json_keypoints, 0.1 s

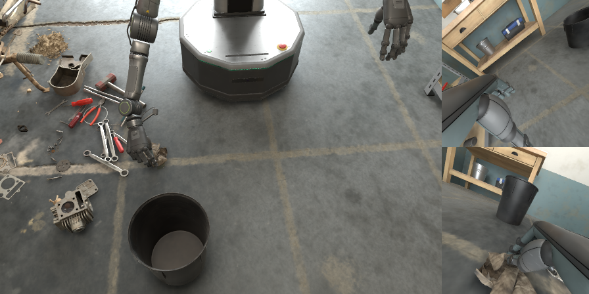R 581 -429 19, 40 27 -88, 91 -1 41, 0, tips 23 52 148, 32 64 151, 7 53 146, -13 52 66, -26 50 60. L 448 408 472, 0 0 -100, -100 0 0, 114, tips 18 13 147, 25 -124 148, 5 -125 149, -15 -125 145, -33 -123 122. Camera 1343 -205 1208, -57 5 -82, 8 100 0
{"right": {"points": [532.5, -461.3, 124.3, 571.7, -429.3, 15.0, 589.9, -429.5, 23.3], "thumb": [23.3, 51.8, 148.4], "index": [32.0, 64.1, 150.9], "middle": [6.9, 52.5, 146.3], "ring": [-12.5, 51.5, 66.0], "little": [-26.5, 49.6, 60.1]}, "left": {"points": [448.3, 407.9, 592.2, 380.9, 407.9, 472.3, 515.1, 407.8, 472.0], "thumb": [17.9, 12.6, 147.0], "index": [25.1, -124.1, 148.4], "middle": [4.8, -124.5, 149.1], "ring": [-14.9, -125.3, 144.6], "little": [-33.4, -123.0, 122.4]}}

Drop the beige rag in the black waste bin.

{"right": {"points": [532.9, -434.2, 124.6, 571.7, -402.6, 15.1, 590.3, -402.8, 23.5], "thumb": [23.4, 90.2, 127.9], "index": [22.2, 38.8, 140.5], "middle": [5.4, 40.9, 138.9], "ring": [-12.7, 51.7, 65.7], "little": [-26.4, 49.4, 60.6]}, "left": {"points": [448.2, 407.5, 592.3, 381.0, 407.6, 472.3, 515.2, 407.6, 472.2]}}
